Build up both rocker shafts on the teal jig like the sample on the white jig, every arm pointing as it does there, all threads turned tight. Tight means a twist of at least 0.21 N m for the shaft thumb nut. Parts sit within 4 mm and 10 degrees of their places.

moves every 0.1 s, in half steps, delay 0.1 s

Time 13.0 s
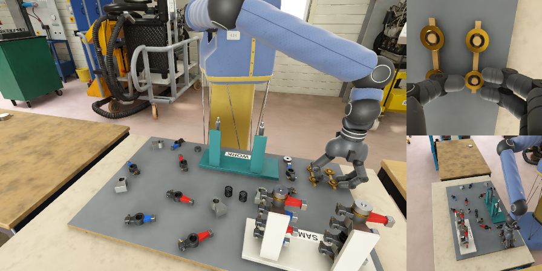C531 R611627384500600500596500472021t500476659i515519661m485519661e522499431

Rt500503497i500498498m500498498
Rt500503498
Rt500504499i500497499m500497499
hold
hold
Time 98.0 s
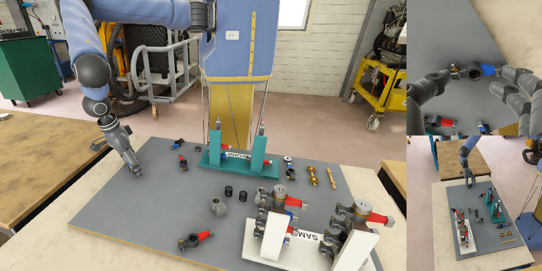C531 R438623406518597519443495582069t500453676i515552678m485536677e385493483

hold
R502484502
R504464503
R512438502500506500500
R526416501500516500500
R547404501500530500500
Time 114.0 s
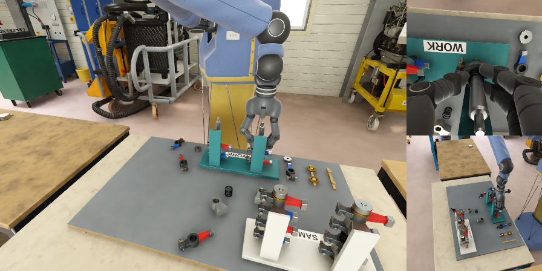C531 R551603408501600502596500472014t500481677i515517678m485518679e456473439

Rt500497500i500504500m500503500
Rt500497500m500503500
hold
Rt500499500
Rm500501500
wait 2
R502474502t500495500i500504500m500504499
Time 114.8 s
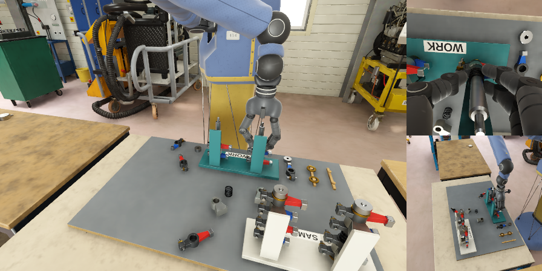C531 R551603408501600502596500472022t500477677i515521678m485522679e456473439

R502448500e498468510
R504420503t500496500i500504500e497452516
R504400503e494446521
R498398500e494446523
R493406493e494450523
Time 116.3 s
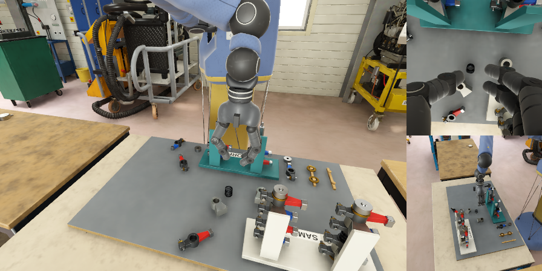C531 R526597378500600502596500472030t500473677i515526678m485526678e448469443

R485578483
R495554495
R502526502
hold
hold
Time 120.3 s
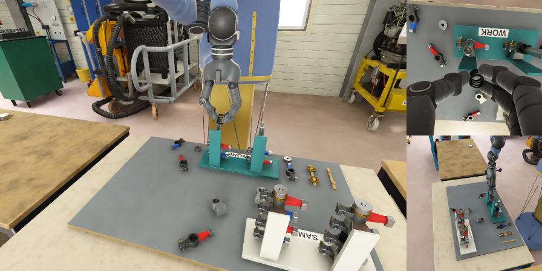C531 R516574410500600499596500472012t500483676i515515678m485519678e427456459

R497498546
R500502522
R500500508
hold
hold
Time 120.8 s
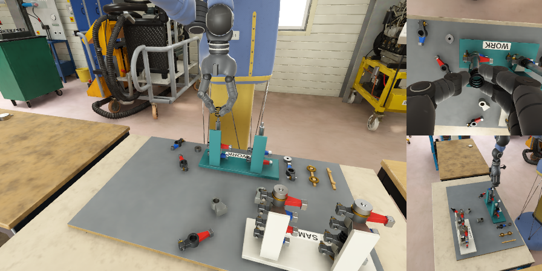C531 R515574419500600500596500472012t500483676i515515678m485519678e422454462

R504508501504500501500
R504520499506500501500
R504524499
R502520502
R501518504
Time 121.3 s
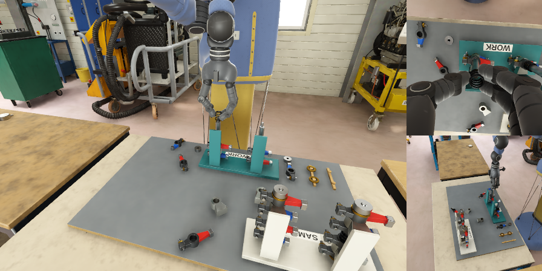C531 R515578418499600503596501472012t500483676i515515678m485519678e423457460

R501518504e499510496
R504524503
R504534503t500508497m500491497
R502552502
R502562502
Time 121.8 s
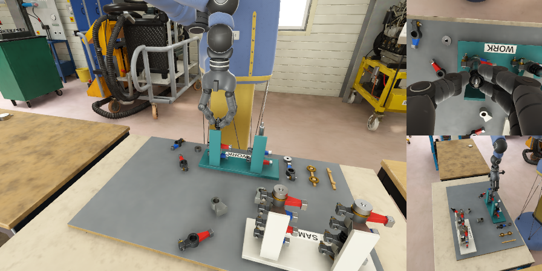C531 R515587419499600503596501472012t500483676i515515678m485519678e424461458

R501564504e503540482
R504556503e505532485
R504540503
R501524504
R501510504
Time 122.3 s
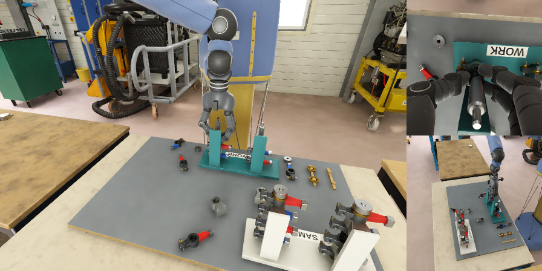C531 R515602419499600503596501472012t500482676i515515678m485519678e425470453

hold
hold
Rt500506498i500496499m500493498
Rt500502499i500499499m500498499
Rt500499500i500501500m500501500
Rt500498500i500502500m500502500
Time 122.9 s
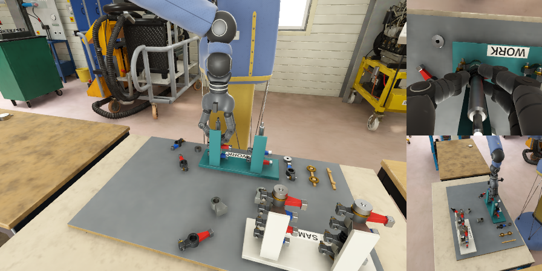C531 R515603419500600503596501472013t500482676i515515678m485519678e425471453

Rt500497500i500504500m500503500
Rm500503500
hold
hold
Rt500499500i500502500m500499500
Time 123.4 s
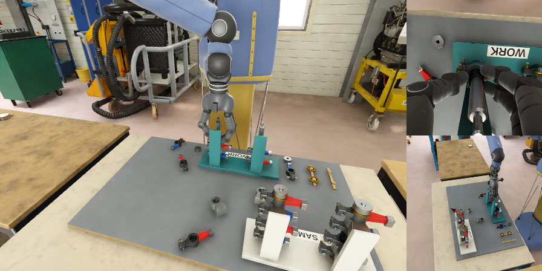C531 R515603419500600503596501472021t500478677i515520678m485523678e425471453

hold
Rt500499500
Rt500499500i500501500
hold
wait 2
R502474502t500495500i500505500m500504500
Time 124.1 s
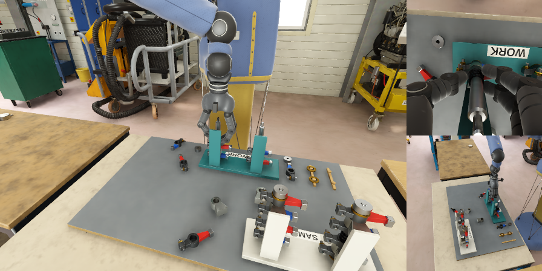C531 R515603419500600503596501472022t500477677i515521678m485522678e425471453

R502448502t500487500i500513500m500512500
R504424503t500479500i500521500m500520500e494460519
R504408503t500475500i500526500m500526500e493448525
R502400502500498500500t500476500i500525500m500525500e490448529
R495408505500492500500e488454530
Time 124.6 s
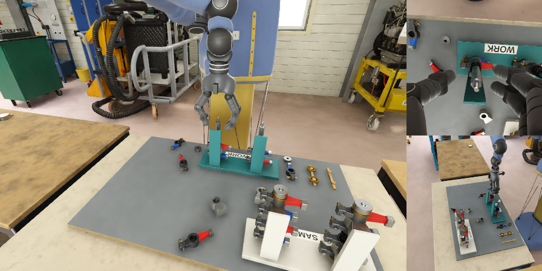C531 R515585419500600502596501472067t500454677i515544678m485544678e423462458

R479432516500478500500
R464458528500460500500
R446488539500442502500
R432512548500428502500e438504547
R425532553500422500500e431516552
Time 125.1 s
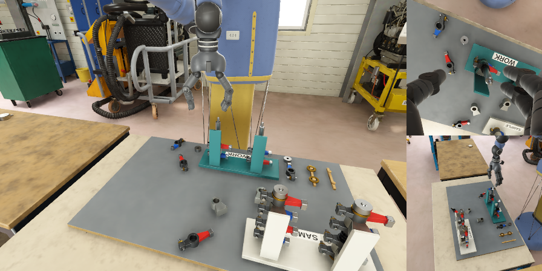C531 R505573426499600501600501510091t500442677i515556678m485556678e415453468

R424546555500420500500e430530550
R424560555500418500500e428542549
R427570553500420500500e430550548
R431580550500426500500e437558543
R439586545500434500500e444560536
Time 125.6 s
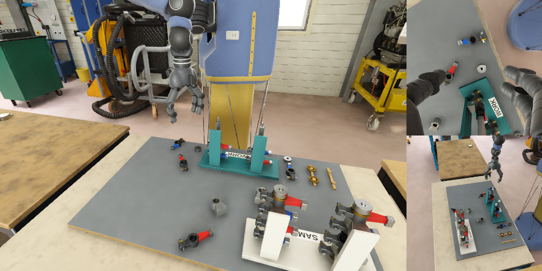C531 R483590440500600500565500576091t500442677i515556678m485556678e395462482

R452588538500446500500e457560524
R464584528500460500500
R478572518500476500500e474566507
R492548509500490500500e481562503
R499522504e489538502
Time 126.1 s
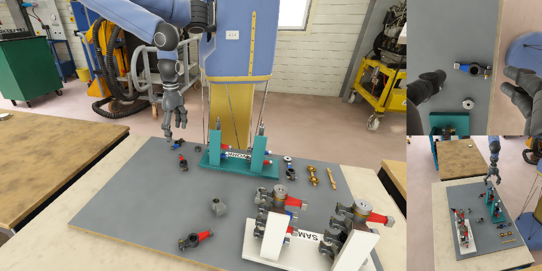C531 R472612447501600501531499595091t500442677i515556678m485556678e385478487

R502504502e495518503
Re495508505
hold
R502500502
R500520500e494530501
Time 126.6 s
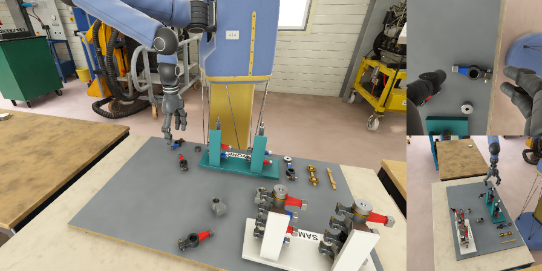C531 R472614447501600501530499595091t500442677i515556678m485556678e384482487

R498540500e492552499
R498544500500502502500e493548495
R500536500
R502518502
hold
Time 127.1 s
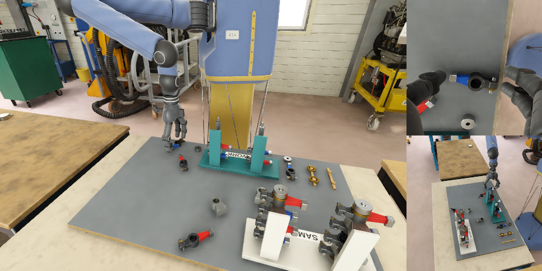C531 R472624447500600501531499595091t500442677i515556678m485556678e383491485

hold
hold
Rt500504500i500495500m500496500
Rt500512500i500488500m500488500
Ri500488500m500488500
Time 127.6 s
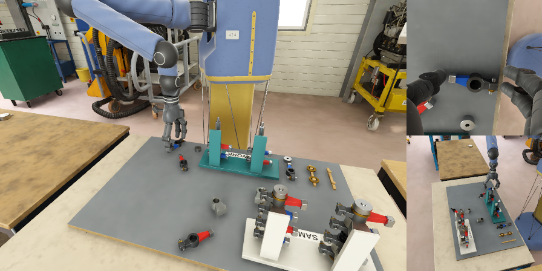C531 R472624447500600501531499595088t500444677i515555678m485555678e383491485

Rt500511500i500489500m500489500
Rt500503499i500499500m500497500
Rt500508499i500498500m500492500
Rt500513498i500495499m500488499
hold
Rt500516498i500491499m500483498
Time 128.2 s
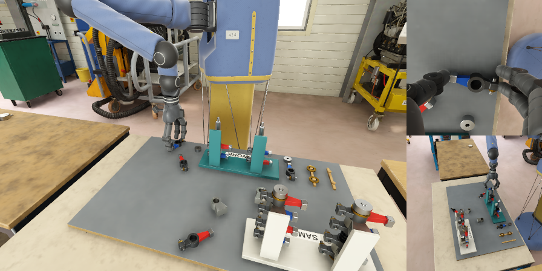C531 R472624447500600501531499595074t500450677i515543678m485551678e383491485

Rt500516498m500482498
Ri500495500m500481498
R504494503
R504478503
R502454500
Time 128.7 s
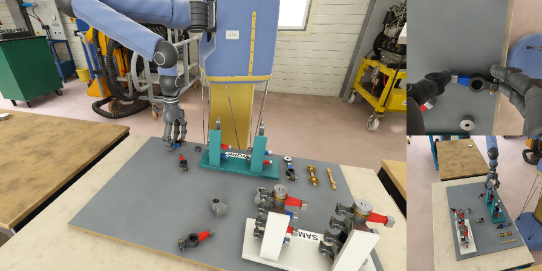C531 R472624447500600501531499595068t500452677i515534677m485552678e383491485

R502426500500498500500e489464524
R507400497500494500500e491452527
R518386491500484500500e501448516
R532384480500470500500e516442499
R549390467500452500500e534436480
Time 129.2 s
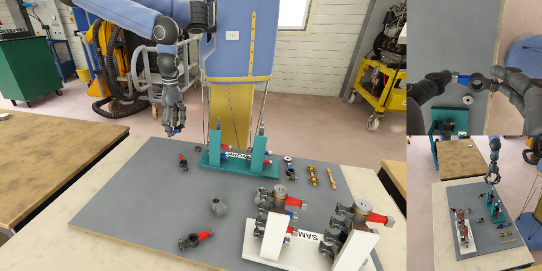C531 R473603446501600500526499597068t500452677i515534677m485552678e382481490

R561400459502438500500e549434465
R570414452502428500500e557438456
R575426449500420500500
R575442449500418500500
R575454449500418500500e569462450
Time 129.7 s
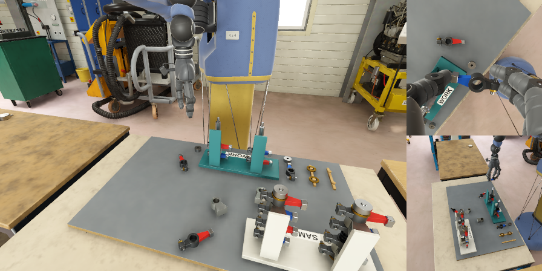C531 R490578434500600501465499594068t500452677i515534677m485552678e397463480

R577464447498416500500e572464451
R574476451498420500500e570472454
R572488453498424500500e568482454
R562502461500434500500e556494460
R544516472500450498500e540506469
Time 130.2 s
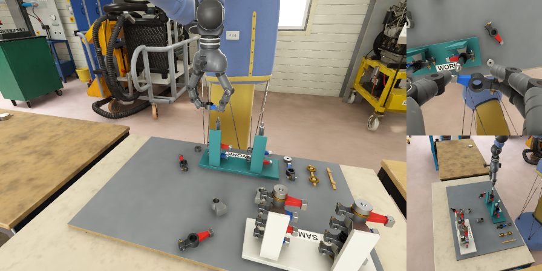C531 R510570420499600501410499543068t500453677i515534677m485552678e418453466

R525524484498472498500
R511514496498488500500
R504502503
hold
hold
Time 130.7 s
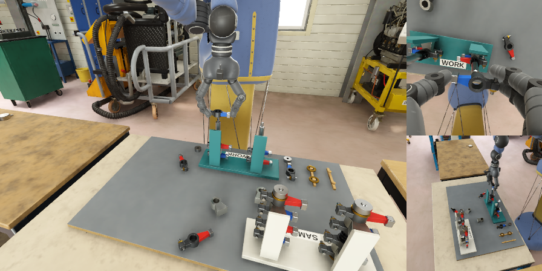C531 R516575415499600501402499518068t500453677i515534677m485552678e425454460

R506506501496500501500
R508518500493500503500
R506520499
R502518500
R502516502
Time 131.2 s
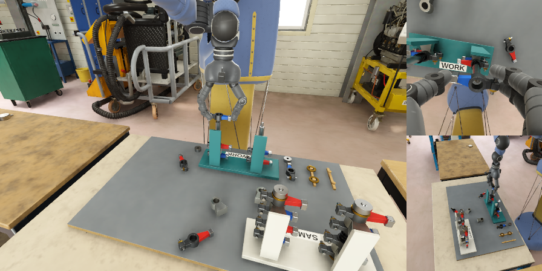C531 R517578415498600498402498518068t500453677i515534677m485552678e427455459

R502518502
R502526502
R502536502500498500500
R502548502500496500500e501530486
R502552502500496500500e503530484
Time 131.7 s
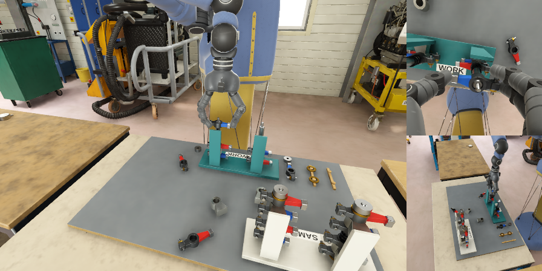C531 R517586415498600498402498517068t500453677i515534677m485553678e427460456

R504538503498494500500i500499500m500479498
R504524503
R502510502
R502500502500498500500
hold
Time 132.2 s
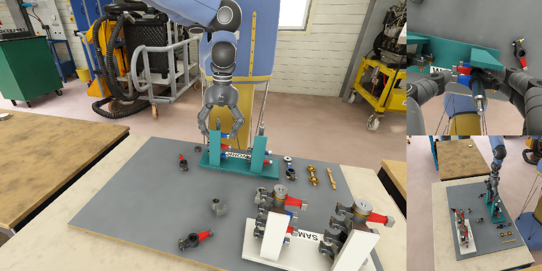C531 R517596415498600497401498514068t500453677i515534677m485553678e428465454

hold
R502498500t500511499m500484499
Rt500504500i500499500m500495500
Rt500499500i500501500m500501500
Rt500498500i500502500m500502500
Rt500497500i500504500m500503500
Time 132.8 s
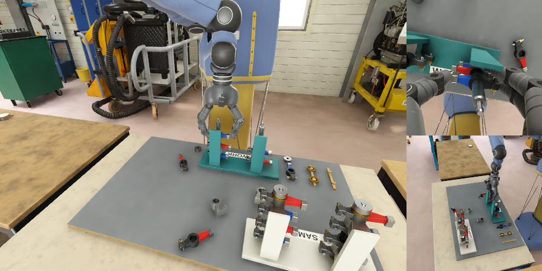C531 R517596415498600497401498513071t500451677i515535677m485554678e428465454

Rt500496500i500505500m500504500
Rt500493500i500519501m500507500
Rt500495500i500521501m500504500
Ri500515501m500500499
Ri500504500m500496500
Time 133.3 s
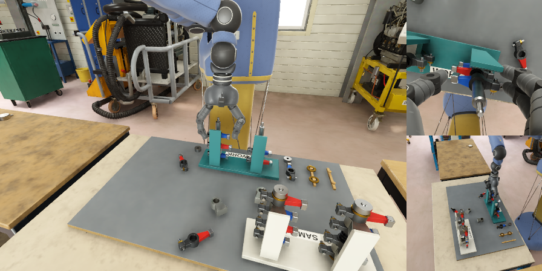C531 R517596415498600498401498513090t500445677i515554678m485560679e428465454

Rm500494500
hold
R504496503
R504484503i500499500
R502470502
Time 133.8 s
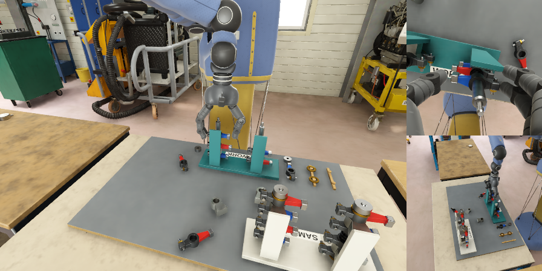C531 R517595415498600498401498513088t500445677i515555678m485555678e428465454

R502468502
R502472502
R502482502
hold
hold
